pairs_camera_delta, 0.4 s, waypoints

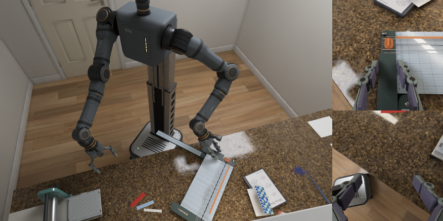R -312 287 1103, 42 75 50, -67 64 -39, 106. L 291 245 1180, 56 73 39, -48 68 -56, 42. Camera 1101, 1 -63 -78

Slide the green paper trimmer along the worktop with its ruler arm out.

R: position x=-1 y=+0 z=+0 | L: position x=+14 y=-14 z=+15 rotation rx=+0.0 ry=-7.4 rz=-9.6 grip=-10
